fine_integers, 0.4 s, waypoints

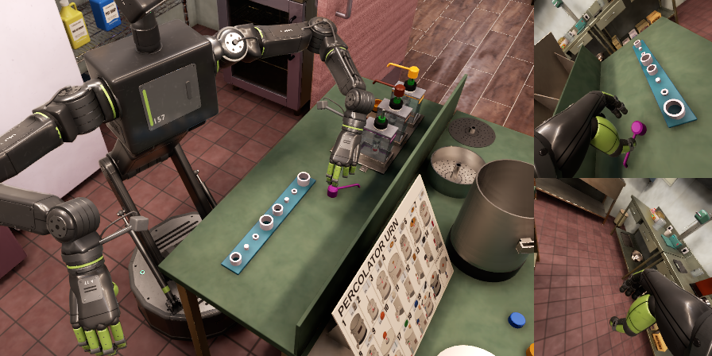R 541 -397 264, 1 0 -100, 93 -37 1, 50, tips 15 14 124, 21 79 125, 4 80 125, -12 80 122, -27 82 109. L 408 326 81, 0 -1 -100, -47 88 -1, 48, tips 15 -15 125, 24 -78 125, 6 -78 126, -10 -40 66, -21 -39 60. Base. Camera 1016 -423 1066, -54 43 -73, 63 78 -1
54125,-39651,26399,25921,17666,58,5035,1503,1421,12415,2098,7940,12520,405,7972,12544,-1243,7991,12175,-2718,8172,10911,40815,32550,8093,-7688,30458,-111,4781,1494,-1546,12476,2388,-7810,12541,608,-7843,12571,-991,-4037,6600,-2098,-3858,5975,0,0,0

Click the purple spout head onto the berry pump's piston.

54109,-39652,26416,25916,17661,61,5058,1512,1480,12446,2094,7974,12519,404,7947,12543,-1246,8057,12175,-2715,8180,10908,40881,31724,5597,-7273,30564,-119,4824,1507,-1520,12476,2384,-7867,12536,604,-7849,12567,-994,-4040,6578,-2106,-3911,5954,8,-8,-1
